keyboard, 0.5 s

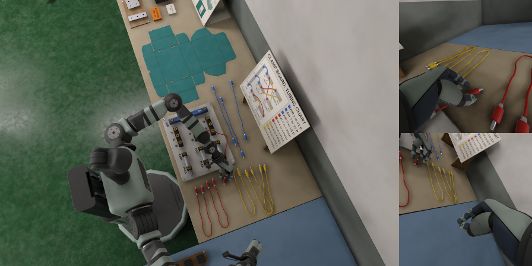R 168 1418 -17, 1 100 0, 65 -1 76, 0, tips 9 38 102, 17 42 105, 5 37 57, -8 35 50. L 73 1585 317, -10 79 -60, -99 -1 16, 13, tips 12 -21 105, 13 -57 105, 5 -37 63, -9 -34 55. Base. Camera 2408, -4 94 34, 100 4 0

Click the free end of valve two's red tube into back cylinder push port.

L> a1 f11 s2 x1 thumb 0 -2 -1
